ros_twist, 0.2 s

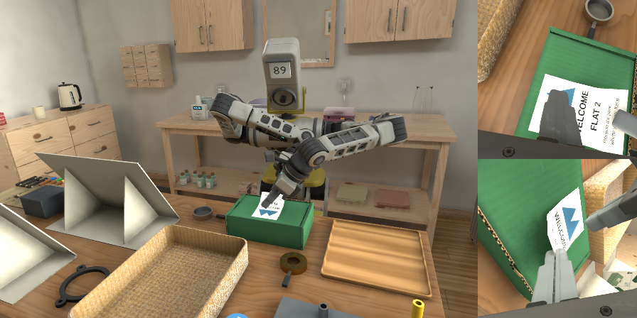R 425 29 107, 69 -35 -64, 66 -5 75, 0. L 508 24 113, 0 -62 -79, -100 0 0, 0. Base. Camera 1303 232 559, -88 -31 -35, -31 95 -6

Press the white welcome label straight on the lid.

right_twist: {linear: {x: -0.006, y: -0.002, z: -0.042}, angular: {x: 0.00, y: 0.00, z: 0.00}}
right_gripper: {position: 0.000}
left_twist: {linear: {x: 0.001, y: -0.011, z: -0.087}, angular: {x: 0.00, y: 0.00, z: 0.00}}
left_gripper: {position: 0.000}
cmd_vel: {linear: {x: 0.000, y: 0.000}, angular: {z: 0.00}}
